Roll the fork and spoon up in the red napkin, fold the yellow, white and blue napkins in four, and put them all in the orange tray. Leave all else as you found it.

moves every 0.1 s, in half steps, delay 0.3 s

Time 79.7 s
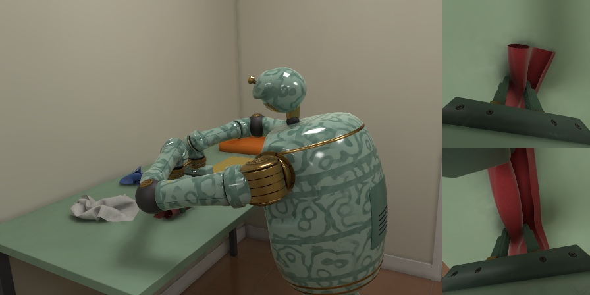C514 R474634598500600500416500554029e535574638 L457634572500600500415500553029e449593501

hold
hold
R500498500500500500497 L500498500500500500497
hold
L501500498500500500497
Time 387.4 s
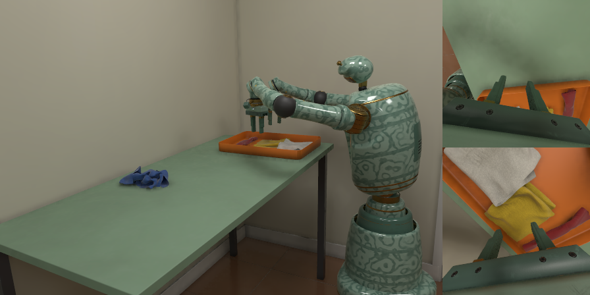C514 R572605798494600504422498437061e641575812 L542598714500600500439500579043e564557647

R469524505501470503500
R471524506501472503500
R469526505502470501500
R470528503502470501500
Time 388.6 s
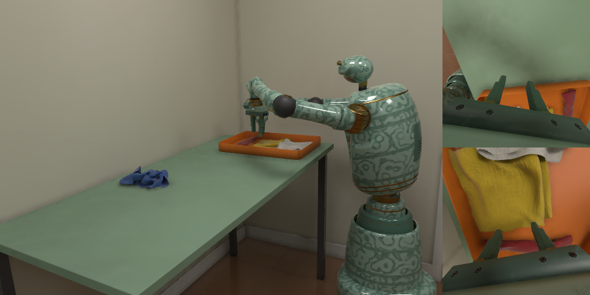C514 R554620800490600503471500404061e630580793 L541598714500600500439500579043e564558647

hold
R497514495
R493528489
R493536487
R495534490
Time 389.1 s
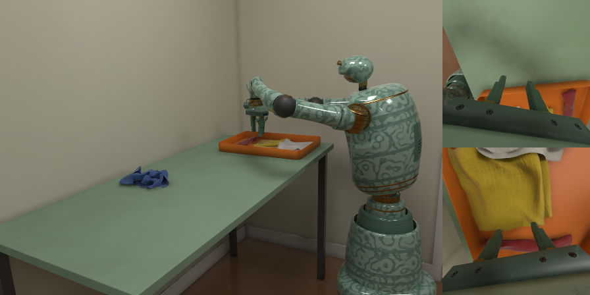C514 R553621800490599503470500405061e630581793 L542598714500600500439500579043e564558647

R497532495
R501530498
R502522501
R502514501
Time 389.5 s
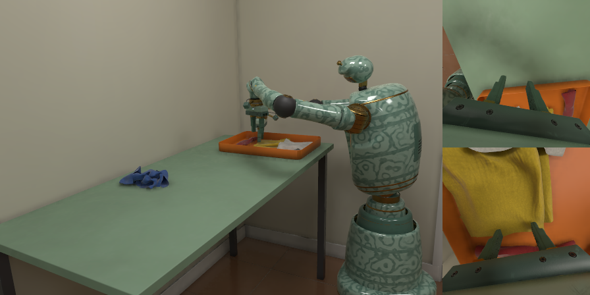C514 R552629798490599503470500405061e629584790 L542598714500600500439500579043e564558647

R502508501
R501504498
hold
hold
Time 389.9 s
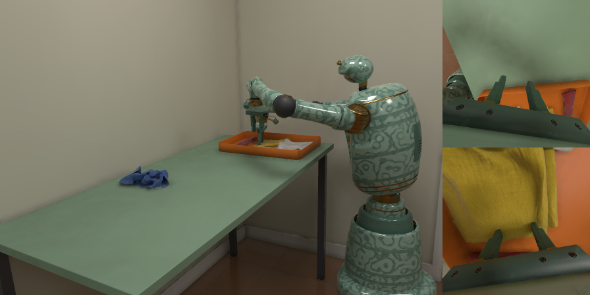C514 R552632798490599503470500405061e630586791 L542598714500600500439500579043e564558647

hold
R502504501500500500494
hold
hold
R502504501503500499500
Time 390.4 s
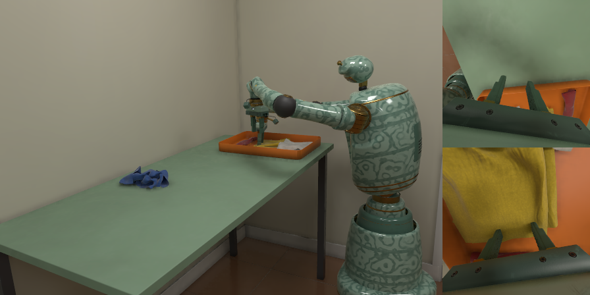C514 R552632798490599502470499405055e630586791 L542598714500600500439500579043e564558647

R502504501503500499494
hold
hold
hold
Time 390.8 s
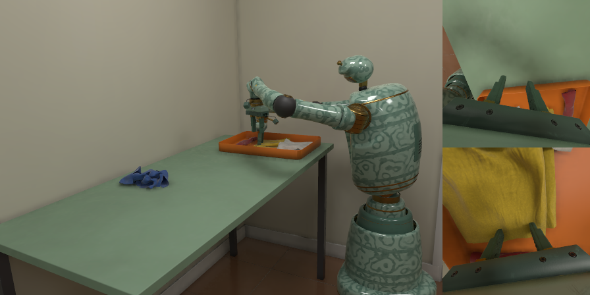C514 R552632798490599503470500405049e629586791 L542598714500600500439500579043e564558647

R501504503500500500494
hold
hold
hold
R502504501503500499493
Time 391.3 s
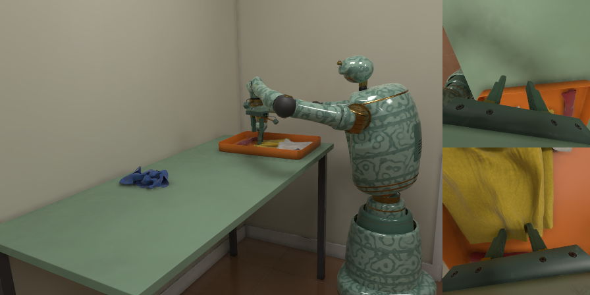C514 R552632798490599502470499405043e629586791 L542598714500600500439500579043e564558647

hold
hold
hold
R501504503500500500494
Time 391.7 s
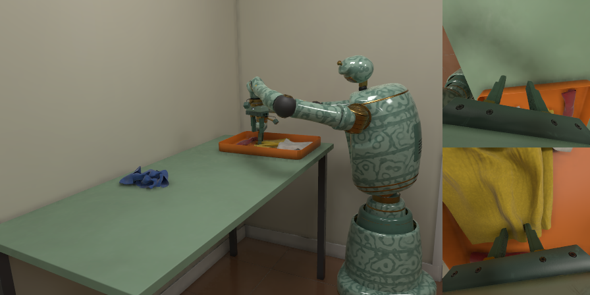C514 R552632798490599503470500404036e629586790 L542598714500600500439500579043e564558647

hold
hold
hold
R502504501500500500493
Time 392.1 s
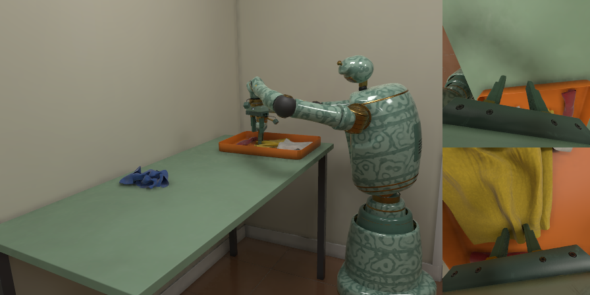C514 R552632798490599503470499404030e629586791 L542598714500600500439500579043e564558647

hold
hold
hold
R500504500503500499494
hold
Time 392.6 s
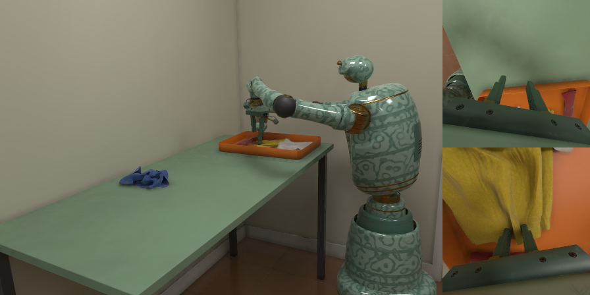C514 R552632798490599502470499404024e630586791 L542598714500600500439500579043e564558647

R502504501500500500500 L500500500
hold
R502504501500500500494
hold
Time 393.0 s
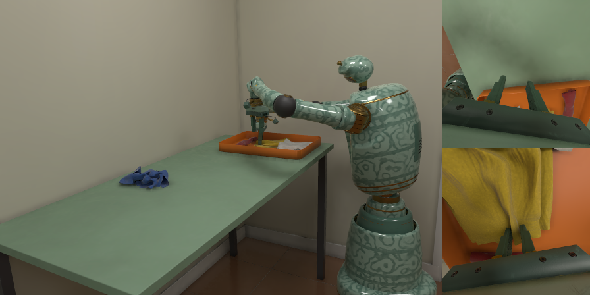C514 R552632798490599504470500404018e629586790 L542598714500600500439500579043e564558647

hold
hold
R500504500500500500496
hold
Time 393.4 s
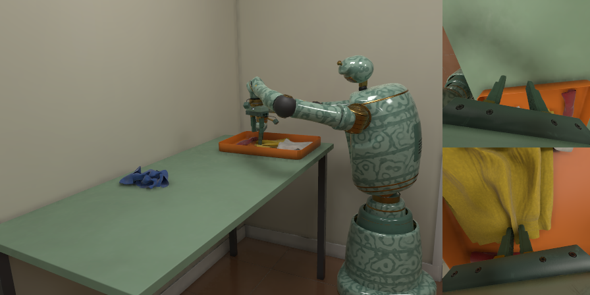C514 R552632798490599503471500404012e629586791 L542598714500600500439500579043e564558647

hold
hold
R502504501500500500495
hold
hold
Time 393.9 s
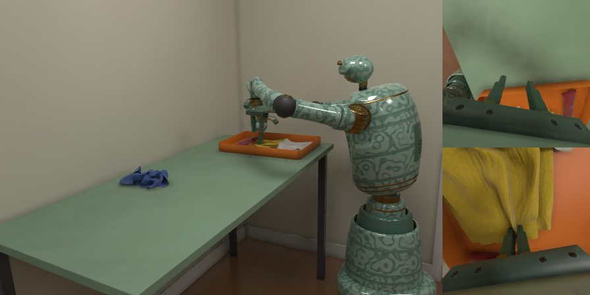C514 R552632798490599503471500404007e629586790 L542598714500600500439500579043e564558647

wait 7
R502488501
R504472501
R506462502
R506460500
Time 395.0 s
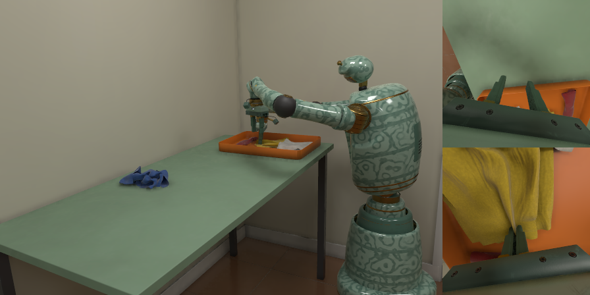C514 R552632798490599503471500404003e630586791 L542598714500600500439500579043e564558647

R509462499
R509466499
R507480498
hold
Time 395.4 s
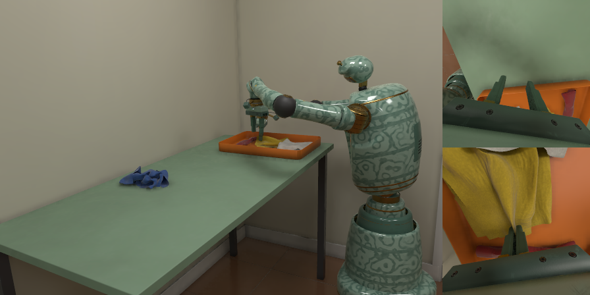C514 R553625799490599503471500404003e630583793 L542598714500600500439500579043e564558647

hold
hold
hold
R507480498
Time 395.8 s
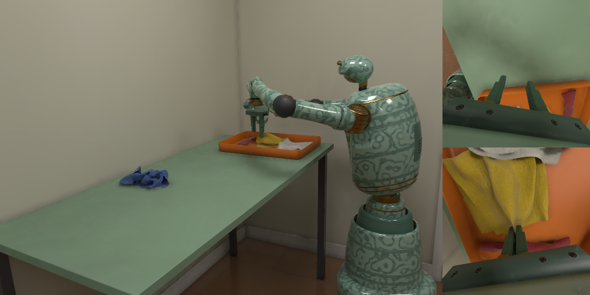C514 R554622798490599503471500404003e630583793 L541598714500600500439500579043e564558647

R512464495
R514456494
R518458491
R522458490
R525456487
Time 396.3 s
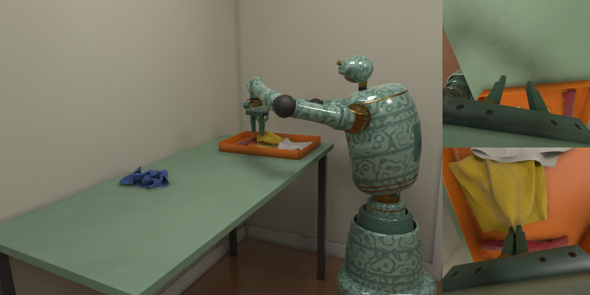C514 R556616798490599503471500404003e631582795 L542598714500600500439500579043e564558647

R528456484
R530460484
R520476490
hold
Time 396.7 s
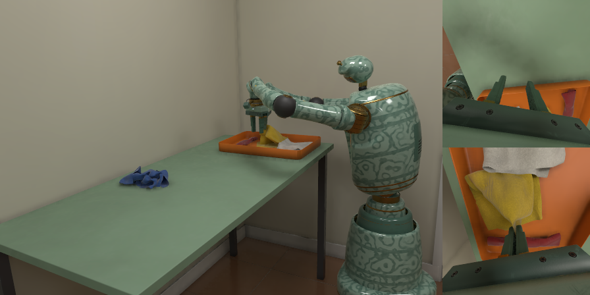C514 R560608795490599503471500404003e633580800 L541598714500600500439500579043e564558647

R503498499
hold
hold
hold
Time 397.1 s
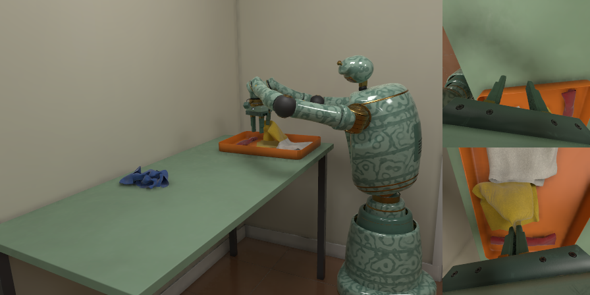C514 R563604794490599503471500404003e634579802 L541598714500600500439500579043e564558647

hold
hold
hold
hold
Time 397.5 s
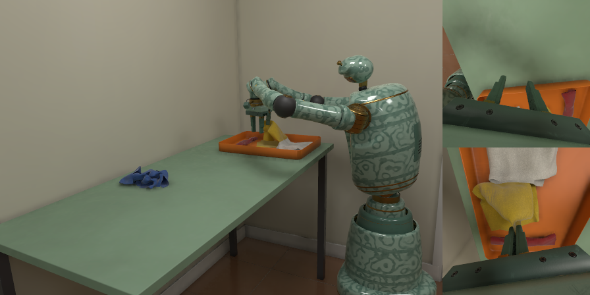C514 R563604794490599503471500404003e634579802 L541598714500600500439500579043e564558647

hold
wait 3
R509508524e517498524
R519518548e527506540
R519524554e525516535
